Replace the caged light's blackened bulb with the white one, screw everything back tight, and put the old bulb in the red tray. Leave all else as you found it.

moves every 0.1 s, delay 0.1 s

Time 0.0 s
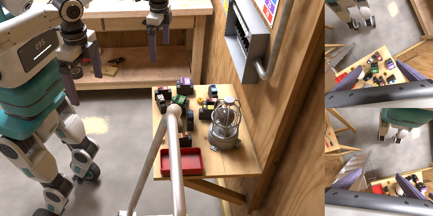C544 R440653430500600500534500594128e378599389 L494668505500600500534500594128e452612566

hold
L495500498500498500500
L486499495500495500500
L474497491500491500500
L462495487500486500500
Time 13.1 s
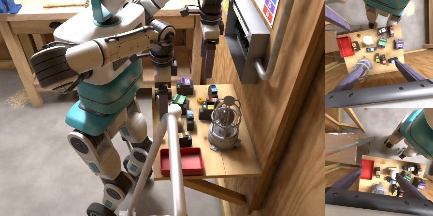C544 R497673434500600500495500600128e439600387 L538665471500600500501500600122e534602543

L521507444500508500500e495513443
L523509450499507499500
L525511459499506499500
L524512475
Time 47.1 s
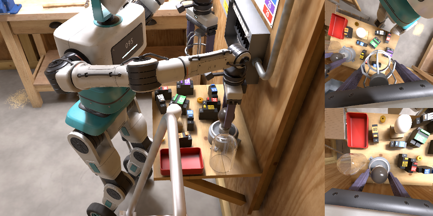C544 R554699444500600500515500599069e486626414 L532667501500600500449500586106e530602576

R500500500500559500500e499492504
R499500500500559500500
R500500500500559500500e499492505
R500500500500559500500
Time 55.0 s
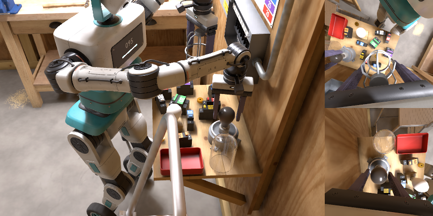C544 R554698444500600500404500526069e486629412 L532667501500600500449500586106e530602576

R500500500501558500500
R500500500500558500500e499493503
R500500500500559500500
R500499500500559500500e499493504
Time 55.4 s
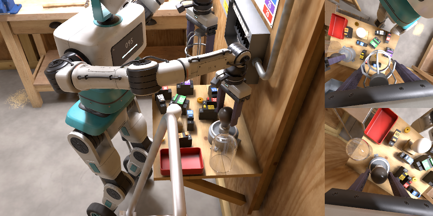C544 R554698444500600500460500592069e486627413 L532667501500600500449500586106e530602576

R500500500500559500500
R500500500500559500500e499493504
R499500500500559500500
R500500500500559500500e499492505
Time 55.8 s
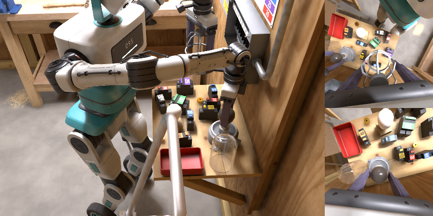C544 R554698444500600500547500588069e486624415 L532667501500600500449500586106e530602576

R500500500500558500500
R500500500500558500500
R500500500500555500479e498492505
R500499500500534499500
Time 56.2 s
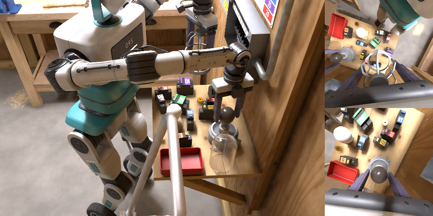C544 R554698444499600500600501508069e485620417 L532667501500600500449500586106e530602576

R500499501500512499500
R500500500
R500500500501496500500
R500500500500476500500
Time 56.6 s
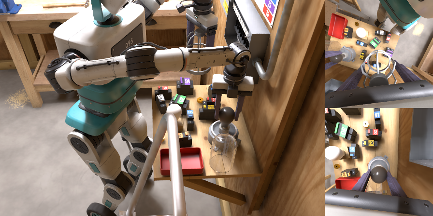C544 R554698444500600500599500487058e485619418 L532667501500600500449500586106e530602576

R500500500500455500500
R500499500500447500500e501506496
R500499500500446500500
R500499500500445500500
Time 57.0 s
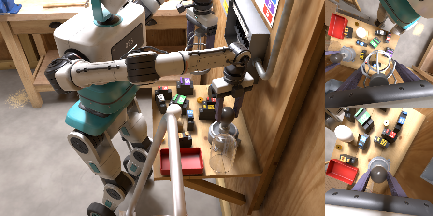C544 R554698444500600500586500551058e485622415 L532667501500600500449500586106e530602576

R499499500500445500500e501506496
R499499500500445500500
R499499500500445500500e501505497
R499499500500445501500
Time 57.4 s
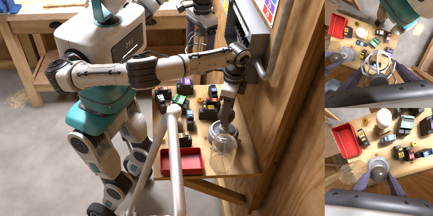C544 R555698444500600500530500596058e486625414 L532667501500600500449500586106e530602576

R499498499500445501500e501505499
R499498499500445500500
R499498499500449500500
R499497499500468500500e500500499
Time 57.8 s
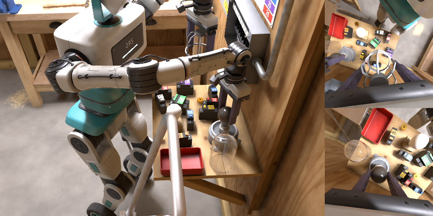C544 R555698444500600500449500586058e486627413 L532667501500600500449500586106e530602576

R500497499500489500500
hold
R500499500
hold
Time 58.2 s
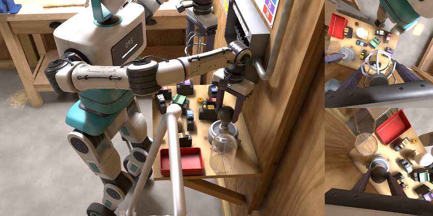C544 R554696444500600500427500568058e486627413 L532667501500600500449500586106e530602576

hold
R500490500
R499480499500501500500
R493480495502504498500
R485487489503509496500
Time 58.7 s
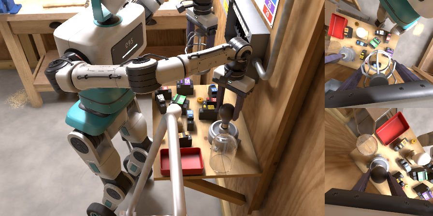C544 R554691444501600500428500569058e484624411 L532667501500600500449500586106e530602576

R475494480506515494500
R466499473508521491500e452491444
R460501469508525489500e439492443
R456502466507526488500e432497448
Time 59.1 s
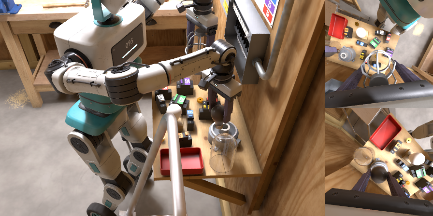C544 R544689436512599506444501583058e471621394 L532667501500600500449500586106e530602576

R456502465506526487500e428502456
R458503466505526487500e429507466
R466512472503521490500e445512478
R476522481501514493500
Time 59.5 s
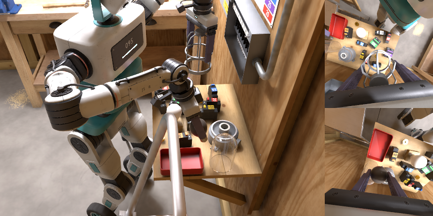C544 R524690419538593506485500599058e434623372 L532667501500600500449500586106e530602576

R487525490500508497500
R495522496500503499500
R499513499
R500505500
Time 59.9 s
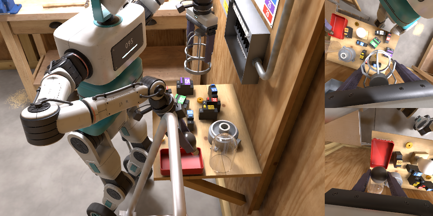C544 R519699415542591502495500600058e430627370 L532667501500600500449500586106e530602576

hold
hold
R500505500500500500506
R501512500
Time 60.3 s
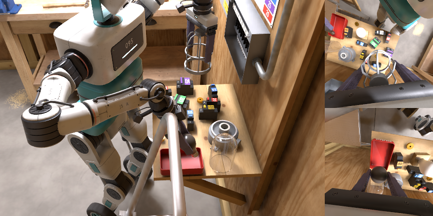C544 R519700415542591502495500600058e430628370 L532667501500600500449500586106e530602576

R501517500
R501518500
R500516500
R499513500e502502500
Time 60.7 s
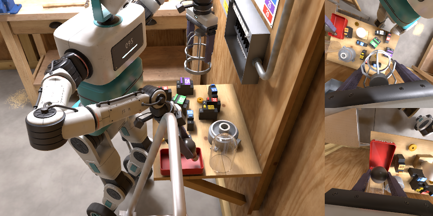C544 R520708415542591502495500600058e432631369 L532667501500600500449500586106e530602576

R493512500
R487510500
R483512499
R485512499
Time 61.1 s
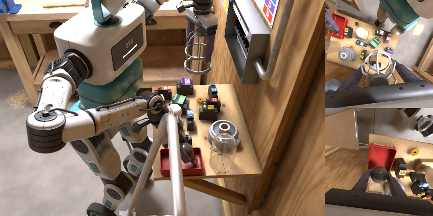C544 R516713415543590502495500600059e429633368 L532667501500600500449500586106e530602576

R487513499
R489514500
R492512500
R494510500
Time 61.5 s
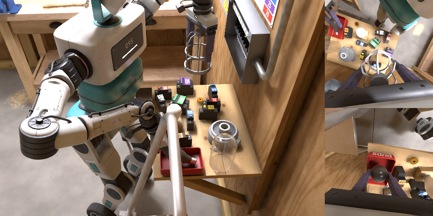C544 R511718414543590502495500600059e426636367 L532667501500600500449500586106e530602576

R496507500
hold
R499502499
R499502499500500501510
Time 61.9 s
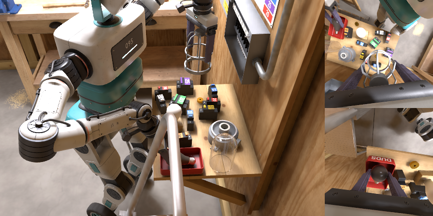C544 R509721414543590502495500600058e425638367 L532667501500600500449500586106e530602576

R499502499500500501504
hold
hold
hold
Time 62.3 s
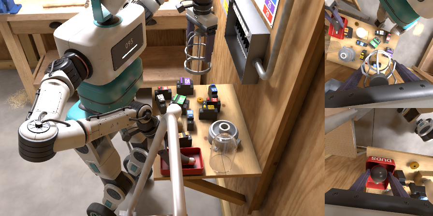C544 R509721414542591502495500600064e425638367 L532667501500600500449500586106e530602576

hold
hold
hold
R496491500
R492480501500499500517
